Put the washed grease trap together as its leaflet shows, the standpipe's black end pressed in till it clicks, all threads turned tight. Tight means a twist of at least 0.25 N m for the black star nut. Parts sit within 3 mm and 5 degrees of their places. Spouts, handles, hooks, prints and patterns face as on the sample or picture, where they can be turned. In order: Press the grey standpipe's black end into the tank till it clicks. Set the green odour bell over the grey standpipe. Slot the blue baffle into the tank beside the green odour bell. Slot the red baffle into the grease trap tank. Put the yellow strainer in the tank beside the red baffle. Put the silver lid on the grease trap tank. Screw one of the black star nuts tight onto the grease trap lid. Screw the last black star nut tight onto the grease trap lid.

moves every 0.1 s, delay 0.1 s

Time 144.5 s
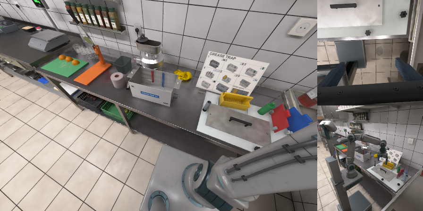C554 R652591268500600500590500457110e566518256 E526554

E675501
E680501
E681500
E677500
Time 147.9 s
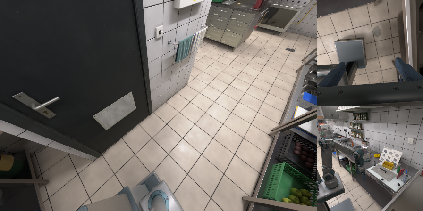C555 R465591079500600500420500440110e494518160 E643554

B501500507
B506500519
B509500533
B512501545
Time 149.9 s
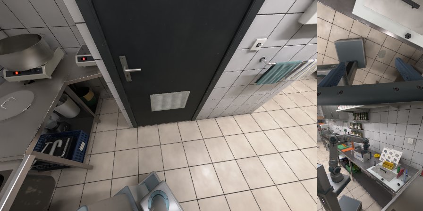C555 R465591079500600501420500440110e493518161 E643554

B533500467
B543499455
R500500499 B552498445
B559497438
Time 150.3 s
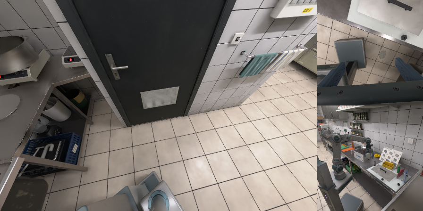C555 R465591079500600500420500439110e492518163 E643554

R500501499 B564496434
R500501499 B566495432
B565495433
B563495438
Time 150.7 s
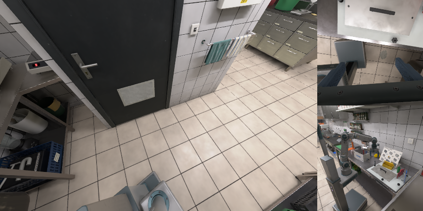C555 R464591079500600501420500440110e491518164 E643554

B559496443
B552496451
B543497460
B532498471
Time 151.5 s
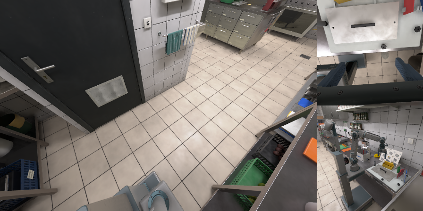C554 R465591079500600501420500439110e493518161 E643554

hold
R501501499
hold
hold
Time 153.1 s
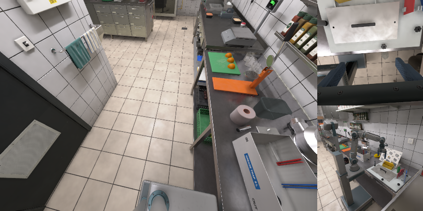C555 R590591103500600500492500400110e548518179 E595554

E320500
E322500
E329500
E341500
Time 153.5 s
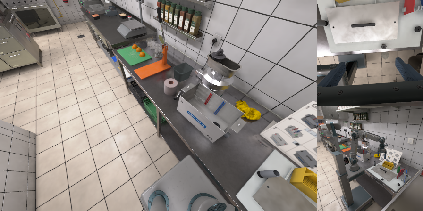C555 R654591202499600500564500423110e570518226 E551554

E357500
E376500
E399500
E424500
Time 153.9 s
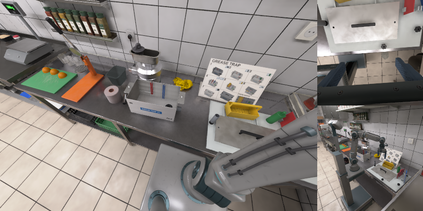C555 R643591296500600500597500474110e560518267 E515554

E452500
hold
hold
hold
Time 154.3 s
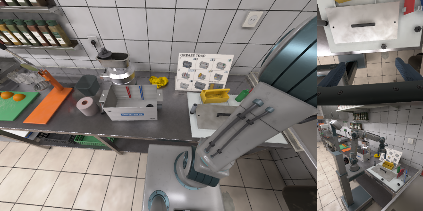C555 R626591324500600500600500495110e551518279 E503554

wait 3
R499499500
R497496502500499500500
R491493505500498500500
R479494511500494500500
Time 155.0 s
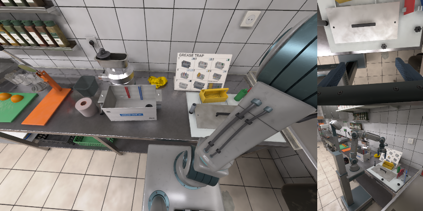C555 R625591325500600500600500496110e551518279 E503554

R467499517500489500500
R459505522500485500500
R455511524500482500495
R454516524500481500500
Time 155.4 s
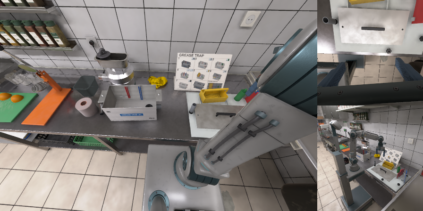C555 R612590332500600500599500511110e547517273 E503554

R454519524500480500475
R455523524500480500500
R457525523500481500480
R459528522500481501500
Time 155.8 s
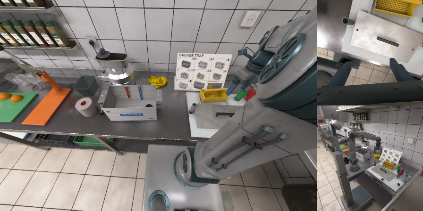C555 R592598342501600499592500539085e545516271 E503554

R460531522500481501495
R462535521501481500500
R465538518501481500500
R470542515500481500500
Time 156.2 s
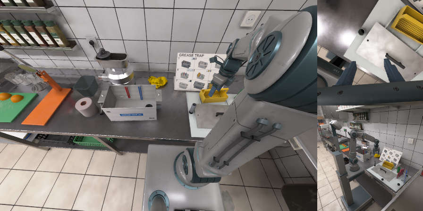C555 R575612351500600499577500564060e543517277 E503554

R475545514500481500500
R482545510501483500500
R489540506501487501500
R495529503500493501500
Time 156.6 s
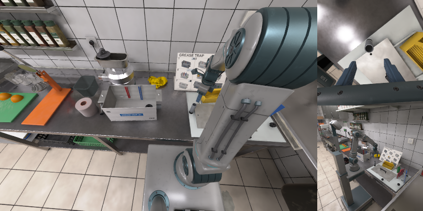C555 R564631357501600500557500582060e541520289 E503554

R498519501500497500500
R499509500
hold
hold
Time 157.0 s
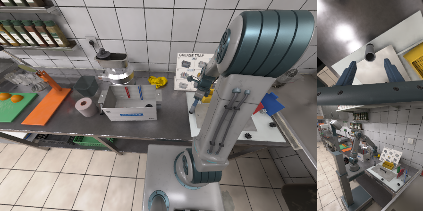C555 R562640358500600500551500586060e541522296 E503554

R501504500
R501509500
R500518501
R500525501
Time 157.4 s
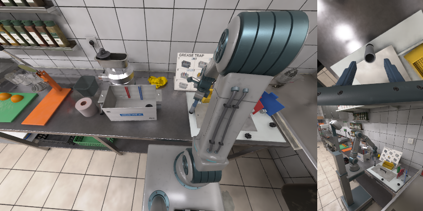C555 R562643358500600500551500586060e541522297 E503554

R500526501
R500523500
R500517500
R500511500
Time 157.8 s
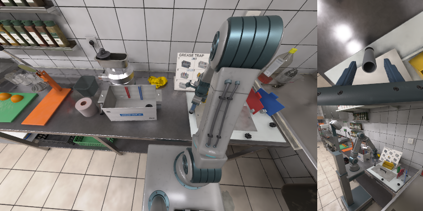C555 R562654358500600500551500586060e542526305 E503554

R500505500
hold
R500500500
R500500500500500500460
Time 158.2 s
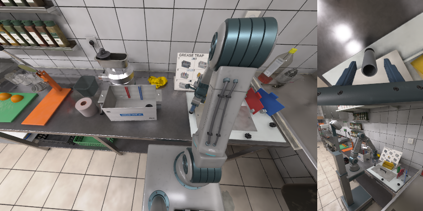C555 R562656358500600500551500586060e542527307 E503554

R500500500500500500460
R500500500500500500460
R500500500500500500471
R500499500
R500495500
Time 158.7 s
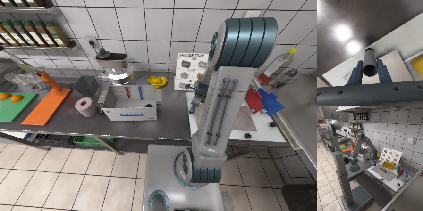C555 R562656358500600500551500586029e542527307 E503554

R500489500
R500481500
R500475500e495492482
R500478499e495493485
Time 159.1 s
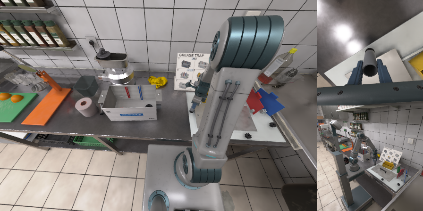C555 R562651358500600500551500586029e542525304 E503554

R500486499
R500493500
R500498501
hold
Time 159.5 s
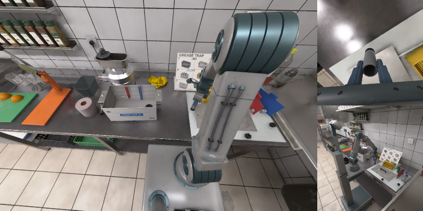C555 R562644358500600500551500586029e540523299 E503554

hold
R500495496
R498489492
R494479486500499500500
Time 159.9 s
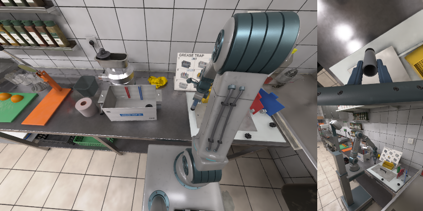C555 R562644357500600500551500586029e540523298 E503554

R489471482500498500500
R481463481500496500500
R474459482500495500500
R469459485499495500500
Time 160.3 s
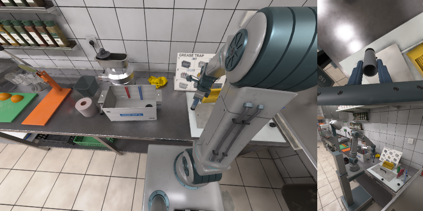C555 R557632351500600500548499588029e540518283 E503554

R465460488499496501500
R462462492500496501500
R460464495500495500500
R457467497500495500500
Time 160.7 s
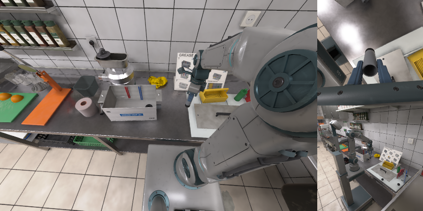C555 R543614345500600500542500591029e541516266 E503554

R455471499499495501500
R453474502499495501500
R451478504500495500500
R449485507500495500500
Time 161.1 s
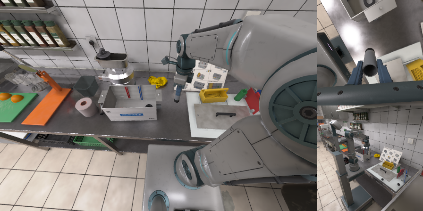C555 R523601345500600500535500594029e541516262 E503554

R448492510500495500500
R449502514500495501500
R451513516500496501500
R458525518500496501500
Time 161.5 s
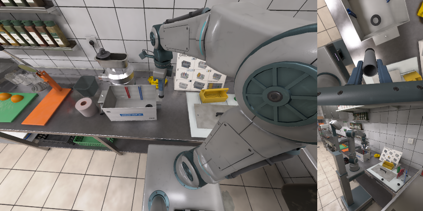C555 R501598349501600500528500596029e536516271 E503554

R466535519500495500500
R474542519500495500500
R481547519501495501500
R488550518501495501500
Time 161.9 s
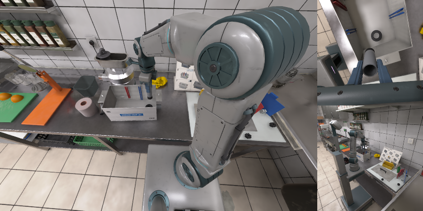C555 R486612356501600499521501598029e527520286 E503554

R493550516501496500500
R497546514500497500500
R499540511500498500500
R501528507e490510515
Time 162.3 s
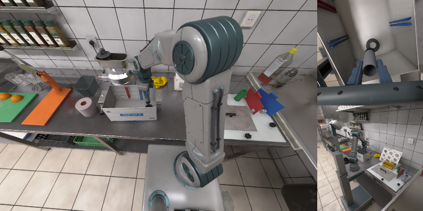C555 R482633363500600499515501599029e521526300 E503554

R501517503e493506507
R500507501e497502503
hold
R500500500500499500500
